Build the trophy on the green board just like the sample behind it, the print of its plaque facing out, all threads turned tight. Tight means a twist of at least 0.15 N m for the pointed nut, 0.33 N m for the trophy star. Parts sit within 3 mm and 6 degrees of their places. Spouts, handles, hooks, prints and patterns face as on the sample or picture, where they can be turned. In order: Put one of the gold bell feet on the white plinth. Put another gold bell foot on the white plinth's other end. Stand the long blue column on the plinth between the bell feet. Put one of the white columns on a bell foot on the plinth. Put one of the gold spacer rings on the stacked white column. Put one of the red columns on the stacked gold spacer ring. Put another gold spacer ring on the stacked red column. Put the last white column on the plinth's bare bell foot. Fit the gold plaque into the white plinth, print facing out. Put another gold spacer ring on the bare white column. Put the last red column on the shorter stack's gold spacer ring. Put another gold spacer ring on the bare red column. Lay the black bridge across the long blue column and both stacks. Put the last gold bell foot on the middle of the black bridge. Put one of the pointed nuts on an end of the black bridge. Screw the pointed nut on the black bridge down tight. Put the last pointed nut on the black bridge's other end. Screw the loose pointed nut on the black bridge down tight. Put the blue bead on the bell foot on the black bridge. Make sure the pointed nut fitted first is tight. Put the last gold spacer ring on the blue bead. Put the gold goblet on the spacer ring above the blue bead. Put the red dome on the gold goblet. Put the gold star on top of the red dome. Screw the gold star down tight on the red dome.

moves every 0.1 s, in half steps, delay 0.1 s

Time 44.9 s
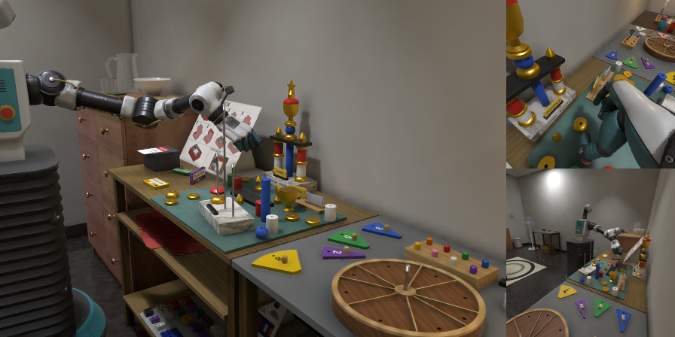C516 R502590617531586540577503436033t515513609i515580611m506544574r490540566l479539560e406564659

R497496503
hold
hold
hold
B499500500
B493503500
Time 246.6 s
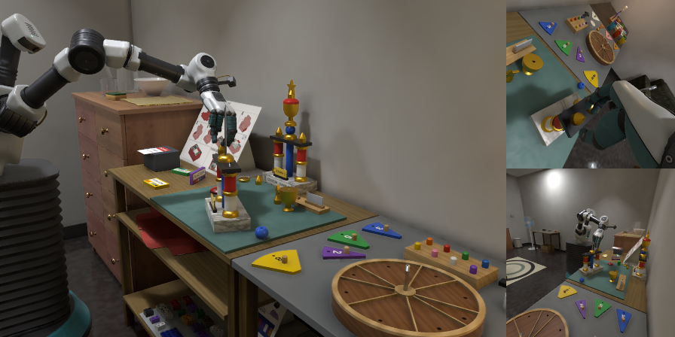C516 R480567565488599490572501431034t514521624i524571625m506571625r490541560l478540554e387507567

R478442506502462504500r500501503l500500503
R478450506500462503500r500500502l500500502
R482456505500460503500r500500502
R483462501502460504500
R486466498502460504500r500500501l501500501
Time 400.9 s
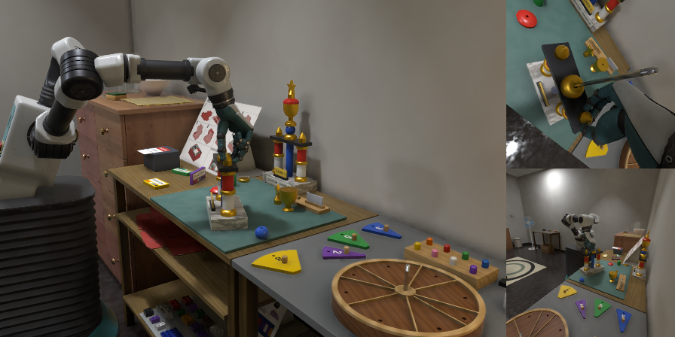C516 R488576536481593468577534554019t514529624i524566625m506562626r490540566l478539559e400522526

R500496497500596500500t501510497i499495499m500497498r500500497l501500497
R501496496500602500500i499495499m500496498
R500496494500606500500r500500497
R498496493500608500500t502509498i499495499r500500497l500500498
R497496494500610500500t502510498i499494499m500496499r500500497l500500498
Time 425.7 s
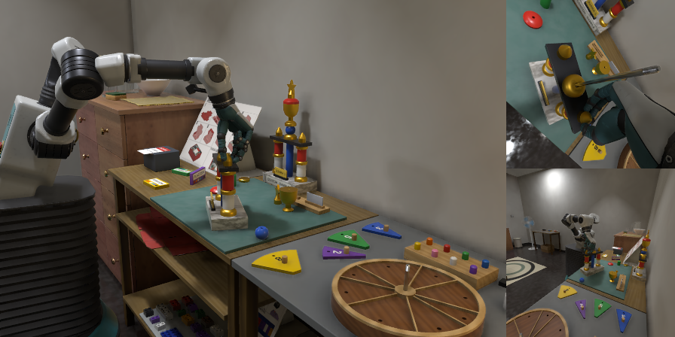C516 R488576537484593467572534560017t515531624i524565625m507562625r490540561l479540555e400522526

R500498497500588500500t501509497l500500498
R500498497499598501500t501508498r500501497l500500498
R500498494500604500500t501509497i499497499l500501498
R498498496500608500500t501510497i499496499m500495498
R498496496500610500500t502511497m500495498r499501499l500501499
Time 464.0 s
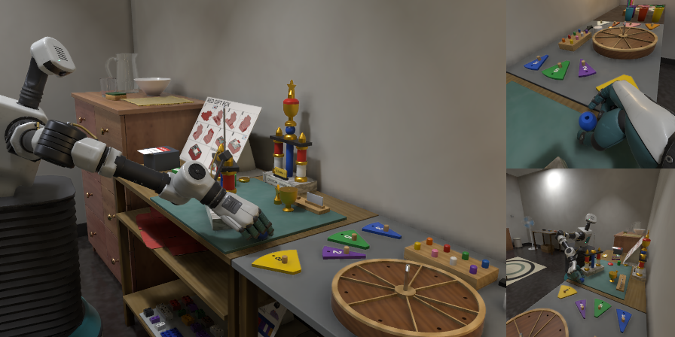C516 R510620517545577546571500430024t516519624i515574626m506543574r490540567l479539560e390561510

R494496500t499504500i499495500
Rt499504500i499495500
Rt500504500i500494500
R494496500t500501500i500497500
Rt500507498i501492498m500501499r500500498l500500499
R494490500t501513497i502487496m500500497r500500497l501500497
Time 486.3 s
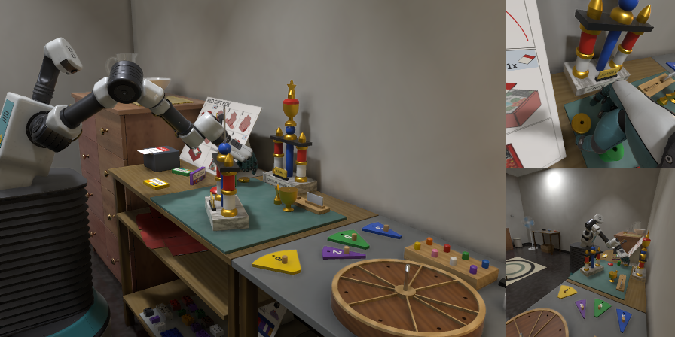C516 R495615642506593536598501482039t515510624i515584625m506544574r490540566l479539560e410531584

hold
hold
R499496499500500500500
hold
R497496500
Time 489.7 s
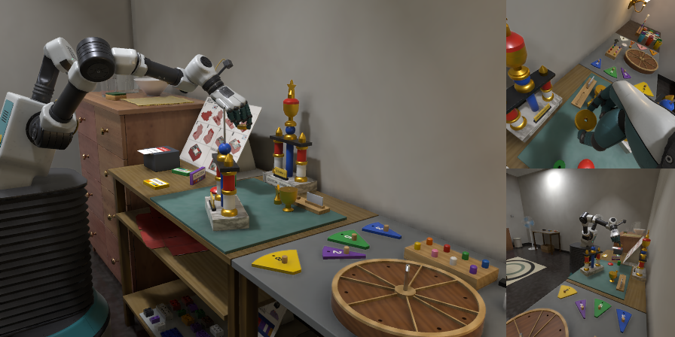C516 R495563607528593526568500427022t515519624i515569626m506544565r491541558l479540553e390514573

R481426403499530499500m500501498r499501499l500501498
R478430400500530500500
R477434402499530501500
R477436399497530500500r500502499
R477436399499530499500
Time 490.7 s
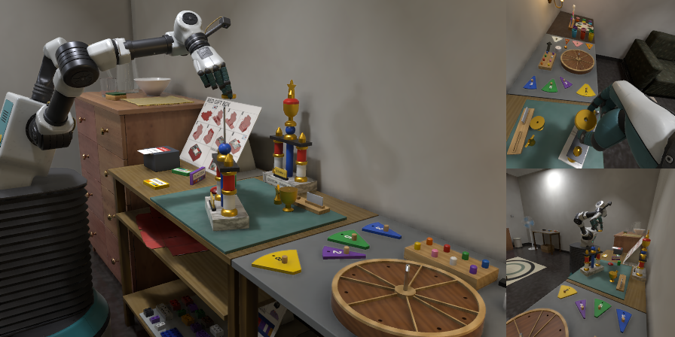C516 R485537557536593509524500403023t515519624i515569626m506545563r490543556l478542551e385520559

R491504472499510499500
R496498496
hold
hold
R494506500
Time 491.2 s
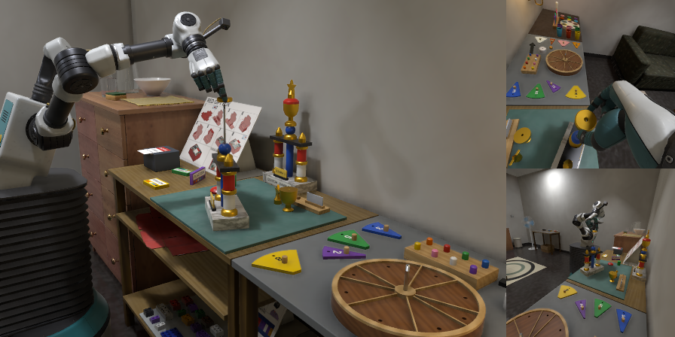C516 R484538552537593506517499402023t515519624i515569626m506545563r490543556l478542551e385522557

R494516500
R496530499
R497542500
R497562500
R497578500
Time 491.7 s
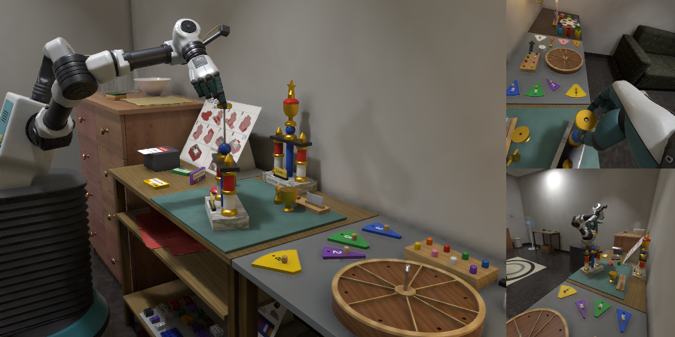C516 R484545552537593506517499402023t515519624i515569626m506545563r490543556l478542551e386529550

R497588500
R497584500
R497566503
R497542503
R496518502
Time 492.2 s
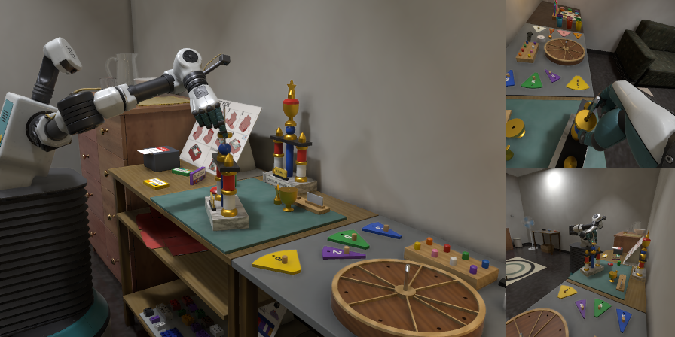C516 R484564552537593506517499402023t515519624i515569626m506545563r490543556l478542551e392552542

hold
hold
hold
R497498500t501509499i501491498
R497500500t499500500i500499500
R497498500t500498500i500502500
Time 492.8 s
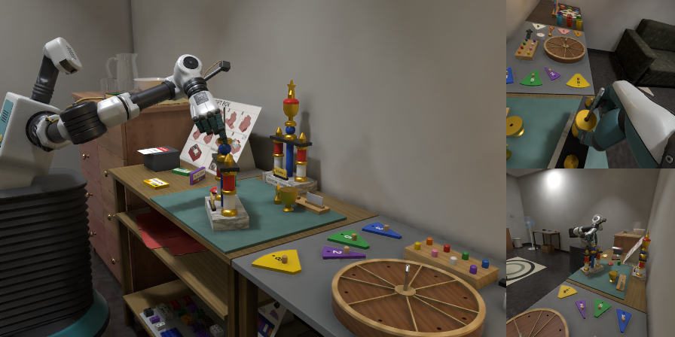C516 R484566552537593506517499402023t515519624i515570626m506545563r490543556l478542551e392554542

R496488499t500496500i500504500
R491460495501502499500t501491500i501513500m500499503r500499502l500499501
R490430488500504497500t501482500i501521499m500499507r500496504l501498505
R498410482500506497500t500488500i500516500m500498507r500499505l500499504
R515408481500506497500m500500506r500499503l501498504
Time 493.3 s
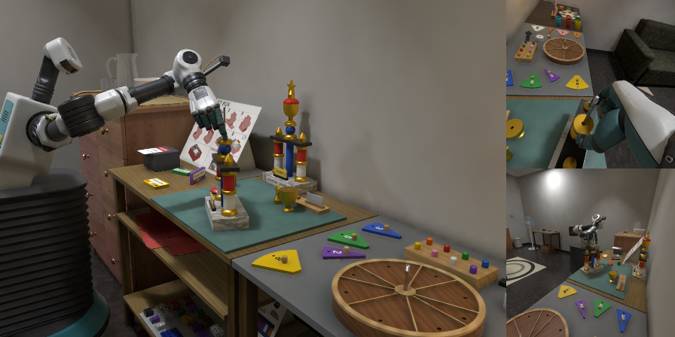C516 R483558550538592505516499401045t515505625i516587626m506544567r490541559l478540553e389541544

R541422489500506497500m500500505r500501504l500499504
R564442499501506496500l501499504
R580472511501508496500t501501500r500501503l500501503
R588496517501508493500m500500501r500500502l500500502
R587528524500508492500l500500501
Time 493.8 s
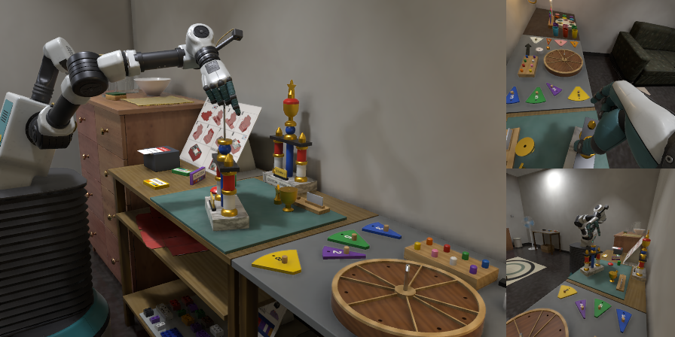C516 R497545549540592504510500400050t515502625i515591626m506543574r490542564l479539559e396522569

R580554528500508489500r500499501
R565580530501510487500r500499501
R552592532501510484500
R539600531501510484500
R534604531501508484500
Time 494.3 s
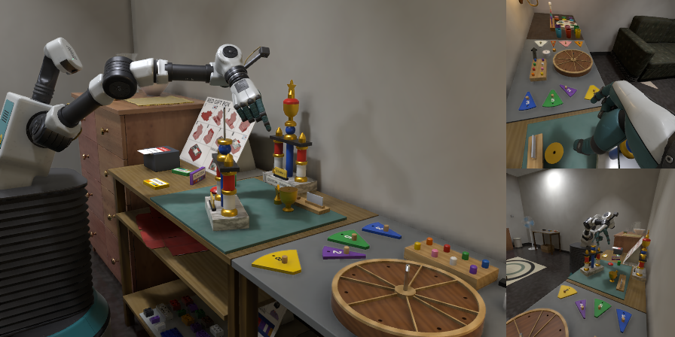C516 R516562557549587501503500400049t515503625i515591626m506543574r490541566l478539559e408530581

R532606533500508486500
R532608533500508486500
R532606533500508486500
R531606531501508484500
R527596530500508486500
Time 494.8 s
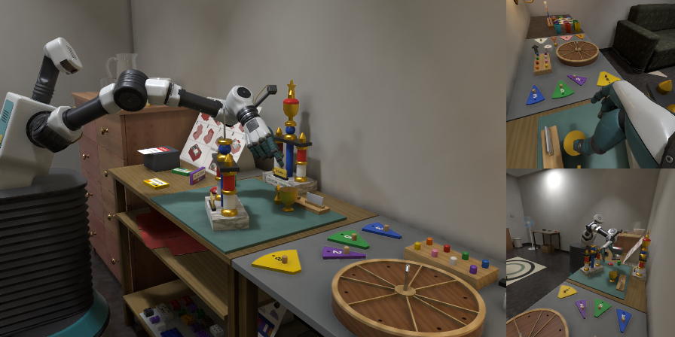C516 R525589565559581497495500400049t515503625i515591626m506543574r490541566l478539559e416541587

R521584525500506489500
R512552517500504492500
R502518507
hold
hold
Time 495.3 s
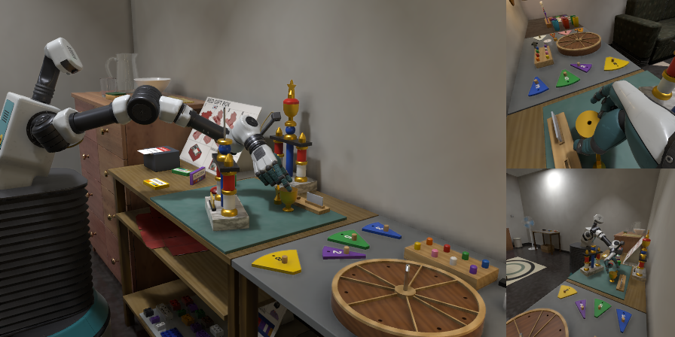C516 R530603569564576494491500400049t515503625i515591626m506543574r490541566l478539559e420548593

hold
R494498500
Rt500503500i500499500
R494508500t500504500i500498500
R494520500t500504500
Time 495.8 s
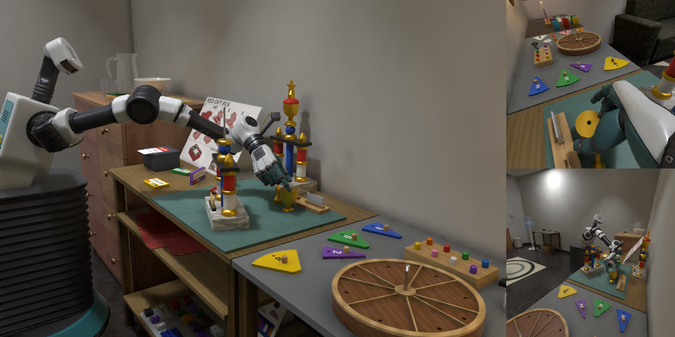C516 R530604569564576494492500400048t515504625i515591626m506543574r490541566l478539559e420548593

R494528500t500504500i500498500
R494524500t500504500i500498500
R494514500t500504500i500498500
Rt500504500i500498500
Rt500503500i500498500
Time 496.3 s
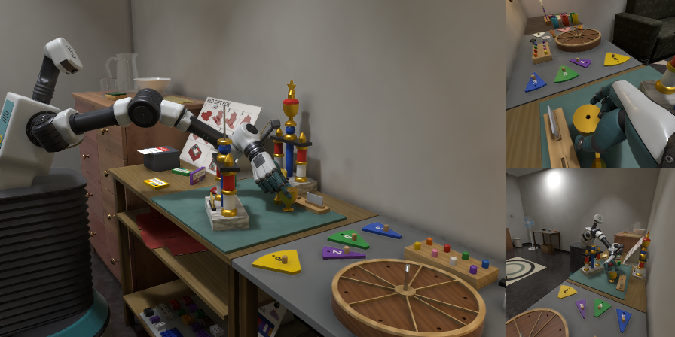C516 R530610569564577494492500400040t515510625i515588626m506543574r490541566l478539559e421551594

Rt500503500i500497500
Rt500503500
Ri500498500
Rt500503500i500497500
Rt500503500
Rt500503500i500497500
R492496500t500503500i500497500
Rt500499500i500496500
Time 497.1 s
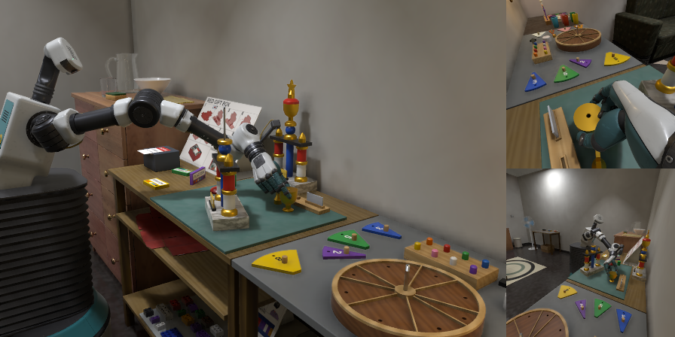C516 R530610569564577494492500400031t515516625i515582626m506543574r490541566l478539559e421551594

Rt500505499i500495499
Rt500513498i501488499m500500497r500500497l501501498
Rt501521496i502482497
Rm500500497r500500497l501500497
R493482499t501521496i501479497m500500497r500500497l500500498
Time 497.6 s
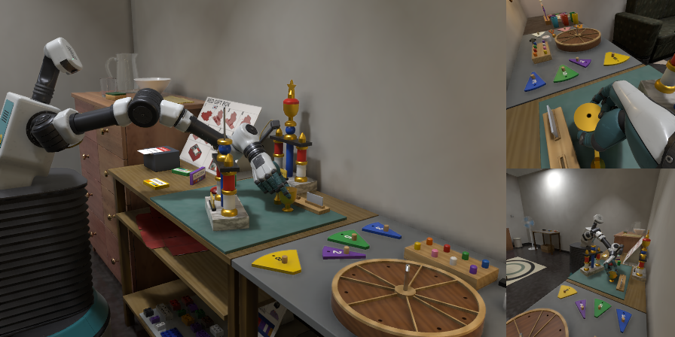C516 R530610569564577494492500400028t515518624i516580625m506543571r490541563l479540557e421551593

R489452498m500500497l500500498
R481420496500502500500m500500497r500500497l500500498
R472398495500504500500m500500497r500500497l501501498
R462390494500506500500
R457388493500506500500i503480496m500500497r500501497l500501498
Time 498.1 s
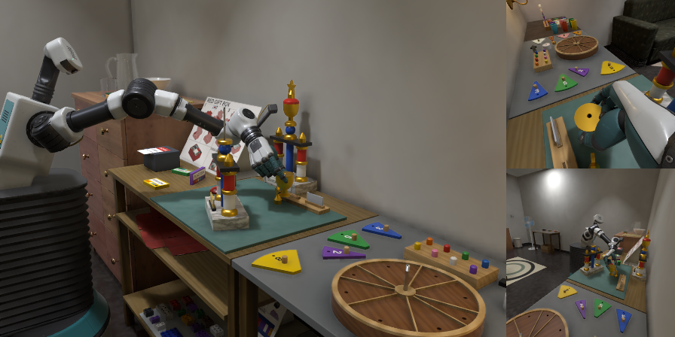C516 R526592568564576493489500401028t515518624i514580626m506543567r490540559l479540554e416540588

R456388492500506500500
R454388490500506500500
R456388492500506500500m500501498r499501499l500501498
R454388493500506500500
R453388492500506500500
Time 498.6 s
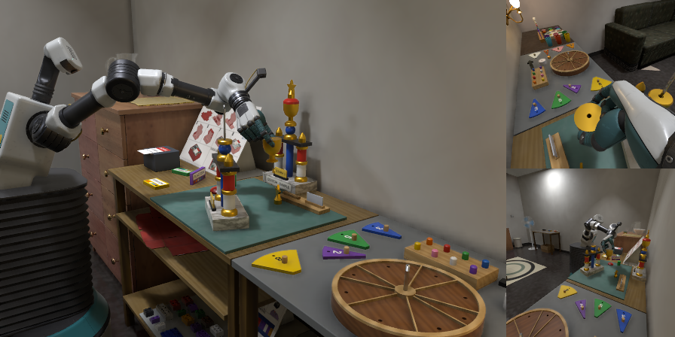C516 R516566566564576490485500401028t515518624i516579625m506544563r490542556l478542551e407527581

R450390489500506500500m500501499r500501499
R449392485500506500500
R446394482500508500500
R441398478
R435400475500506500500
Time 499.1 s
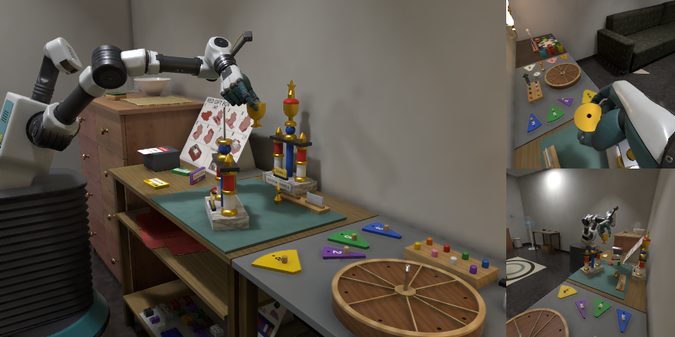C516 R503540562563577487479500402029t515518624i516579625m506545562r490543556l478542551e398518578

R431410471500506500500
R428426468500506500500
R430452470499504501500
R434482474499504501500
R448500482500504500500
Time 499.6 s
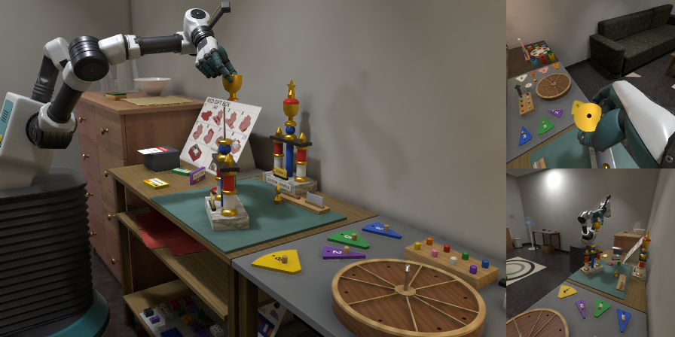C516 R487525554562577484476500403029t515518624i516579625m506545562r490543556l478542551e387514568

R470504491
Rt503521496
hold
hold
hold
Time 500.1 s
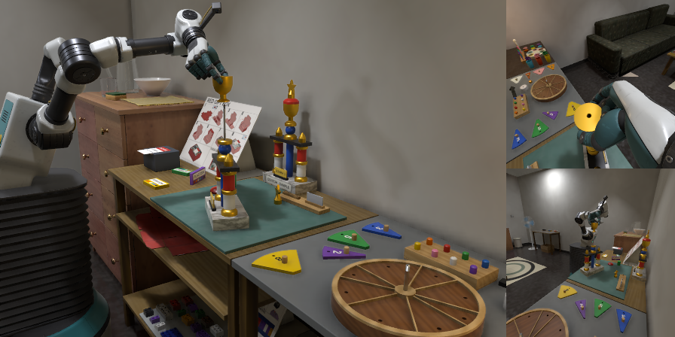C516 R484526553562577484474500403029t516518624i516579625m506545562r490543556l478542551e385516564

hold
hold
R499498501
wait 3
R499502499500500503500
R503510497502500507500
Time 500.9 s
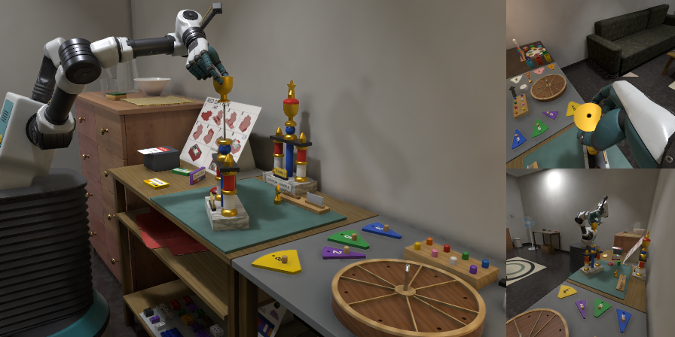C516 R484527553562577484474500403029t516518624i516579625m506545562r490543556l478542551e385516564

R503520497
R499528499
R494550500
R494568500
R497584500
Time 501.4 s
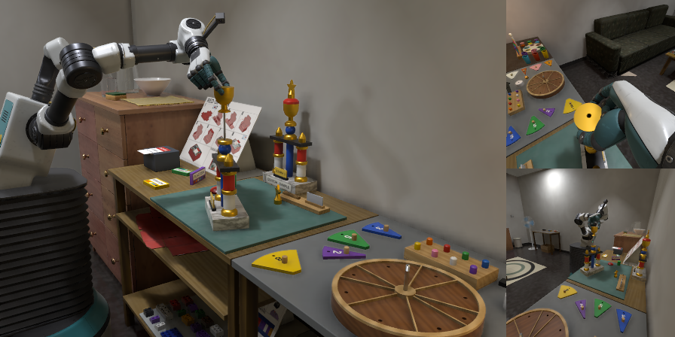C516 R484538553560579484474500403029t516518624i516579625m506545562r490543556l478542551e387521559

R497580500
R499564501
R496542502
R496520502t500521495
hold
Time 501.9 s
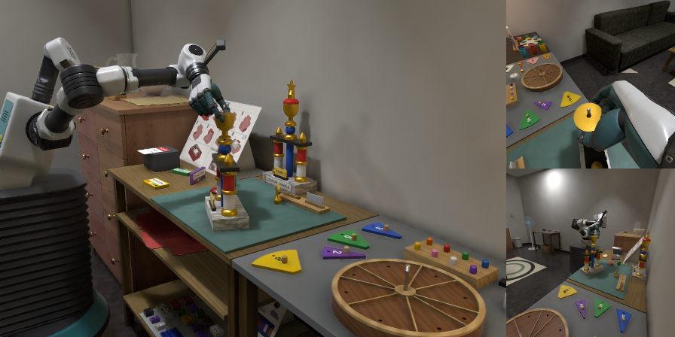C516 R485552553560579484474500403029t516518624i516579625m506545562r490543556l478542551e390531552

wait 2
R497496500t501511498i501490499
Rt501500500i500499500
Rt500498500i500502500
R494488500t500496500i500504500
R489468503t500488500i500509500m500499503r500499502l500499501
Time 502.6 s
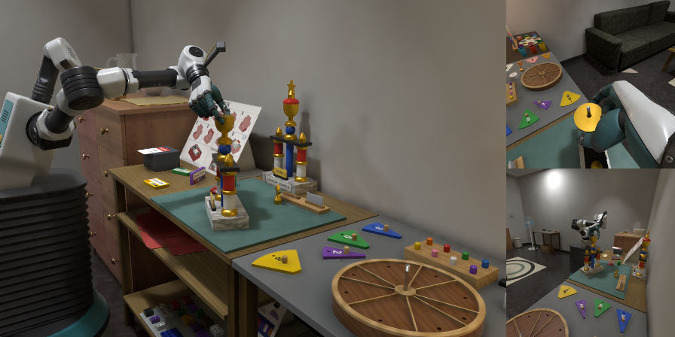C516 R485552553560579484474500403033t515516624i516582625m506545562r490543556l478542551e390532551

R483446509500498500500i500509500m500499506r500498506l501497503
R472450521501494501500t500492500i500503500r500499505l501498505
R464468530501492501500i499499500m500500506r500499503l500499503
R464498532500488503500t499500500m500500506r500500502l500500502
R470516529500488503500r500500502l500501503
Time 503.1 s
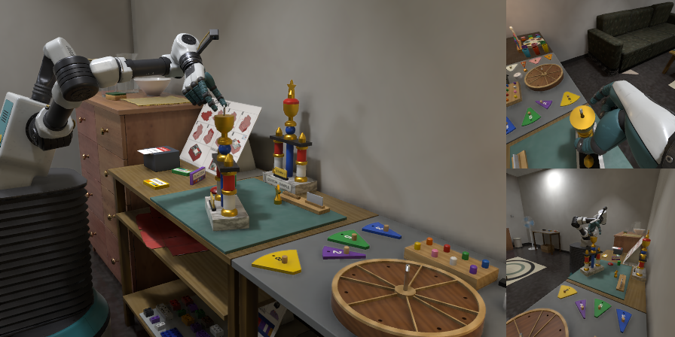C516 R479544558560579488479500402046t515505624i515588625m506544571r490541561l478539555e385527551

R479518519t500501500m500499503r500500502
R489506509r500500502l500500503
Rm500500501r500500502
Rr500500502
Rr500500502
Rt500499500i500501500l501500501
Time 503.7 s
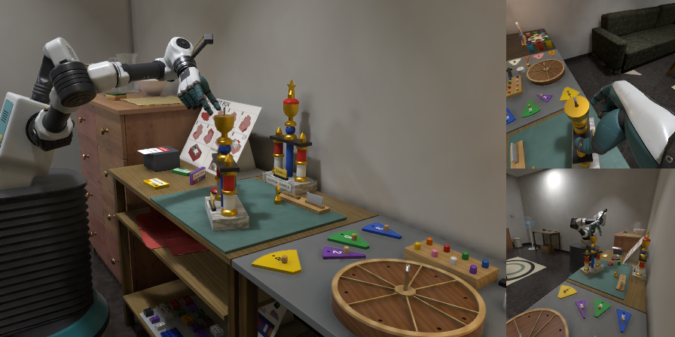C516 R476547561559580490482500402045t515506624i515588625m506544574r490541566l478539559e385530549

Rt500496501i500505501
Rt500489500i500512500
Rt500485499i501515498
Rt500487498i501511498
hold
hold
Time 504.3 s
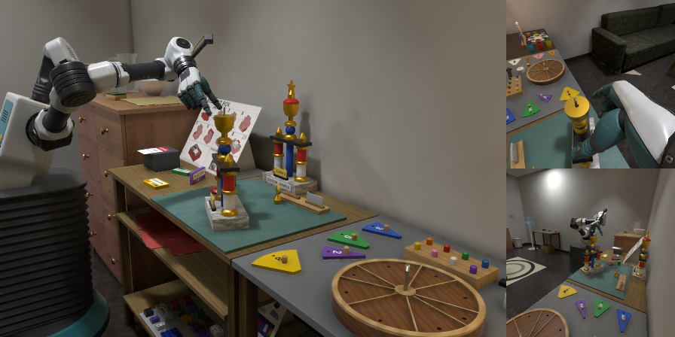C516 R476547561559580490482500402070t515489623i515605624m506544574r490541566l479539560e385530549

hold
Rt500499500
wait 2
R485508522500492503500t500512501i499489501
R476524546502484504500
R477544563500476506500t500513501i500487500
R487562567500474506500t500509497i500488490
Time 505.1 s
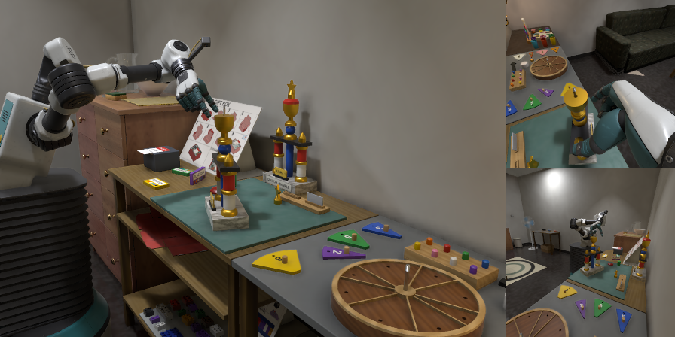C516 R473552568558581495491500400054t515500624i515593625m506544574r490541566l479539560e385532547

R497576568500472506500t500511490i500491491
R499584568500470506500t500506492
R501586564500470506500i500498496
R501586561500472506500t500501498i500499500
R501588558500472506500t500506498i500495499m500500499r500500499l500500499
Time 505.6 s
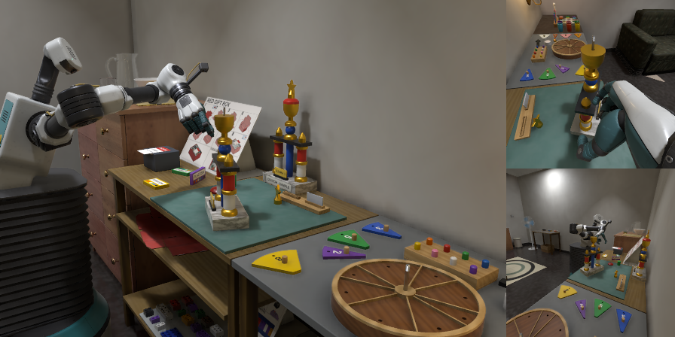C516 R474573584553584508515500401039t515509616i515582615m506544574r490541566l479539560e392546544

R501588558499472504500t500502496i500500498m500499500r500499500l500499500
R502590557499472504500t500503500i501497499m500500499l500500499
R503588555499472504500t500506500i501494499m500500497r500500497l500500498
R502588554499474504500t500499499i500501500m500500501r500500501l500500501
R500590555499474504500m500500501r500500501l500500501
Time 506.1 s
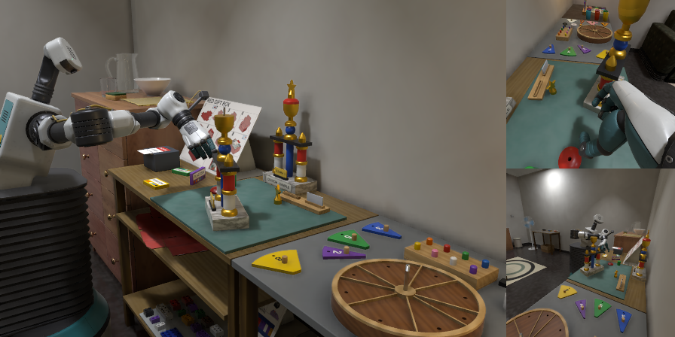C516 R474596598547586519538500408029t515516614i516577614m506544572r490540564l479539558e397558545

R502590554499474504500
R503588552499472504500
R504578545499476504500
R503562535499480501500
R499534521
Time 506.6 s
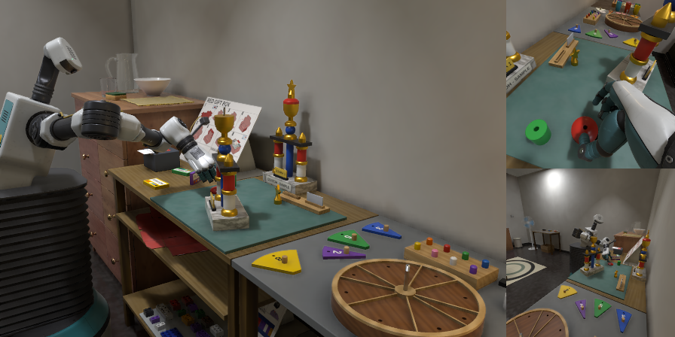C516 R475617610539588526556500417036t515512612i515582614m506544574r490540566l479539560e402552551

R497512509500496500500
hold
hold
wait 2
R500494500
R501494499
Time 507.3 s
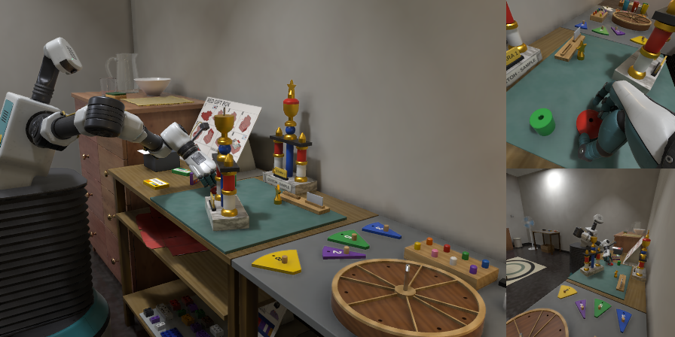C516 R475619612538588527558500418036t515512612i515582614m506544574r490540566l479539560e402552553

hold
hold
hold
R493508499
R490522499
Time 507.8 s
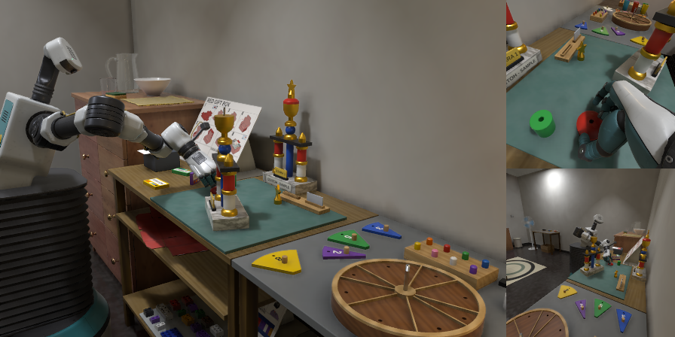C516 R476619611539588527557500418036t515512612i515582614m506544574r490540566l479539560e403552553

R492528500
R494520500
R497508500
hold
hold
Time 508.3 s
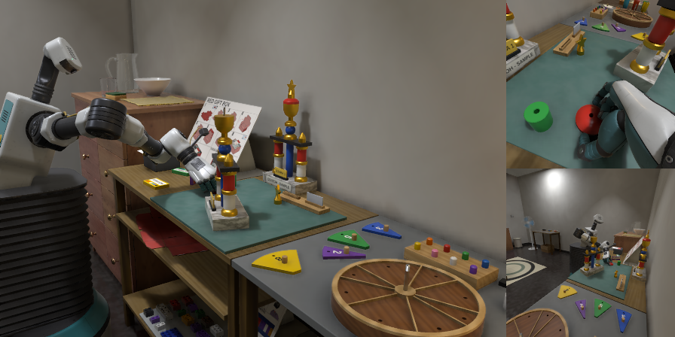C516 R475624611539588527558500418036t515512612i515582614m506544574r490540566l479539560e403553553

R497502500t500505495i500496494
R497506500
R500506500t500505495i500496495
R500504500t499500501i500500501
Rt499502502i500498502m500500499r500501498l500500498
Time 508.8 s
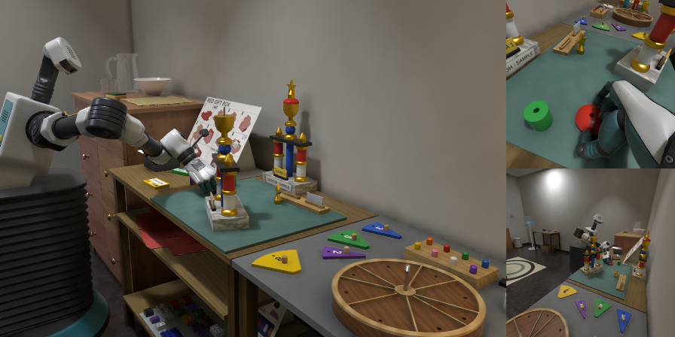C516 R475625611539588527557499418031t516515608i516578608m506544572r490540566l479539560e404553554

R499504501m500500497r500500497l501500497
Rt500505499i501496498
Rm500500497r500500497l501501497
Rm500500497r500500497
R499490499i500497500m500500497r500500497l500500498
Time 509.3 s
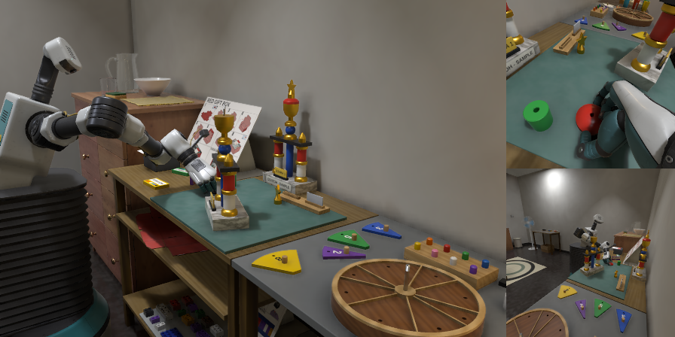C516 R475625611539588527557500418031t516515608i516578608m506544568r490540562l479540555e404553554

R498468496m500500497r500500497l500500498
R501436487500502500500
R502406474500506500500i501496498m500500498r500501498l500501498
R504392463500508500500t500503498i500497498
R506390456500508500500t500503498i500497498l500501499
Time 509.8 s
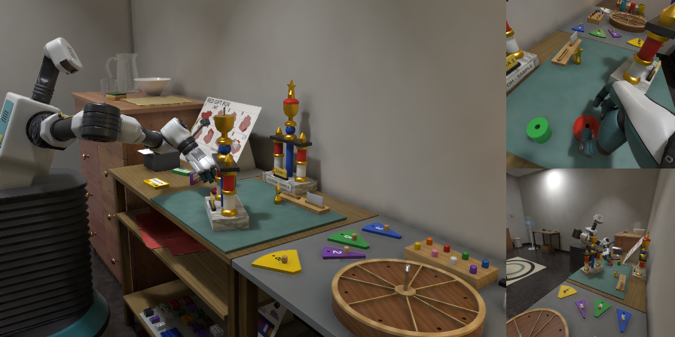C516 R476610607539588526555500416025t516519608i516574607m506544565r491541558l479541553e399557547

R506412462500506500500t501503499i501495501m500499510r500499508l500498507
R504450479499504499500t501503500
Ri501496501l500499506
Ri500495500
R497496500t500503500i500495500
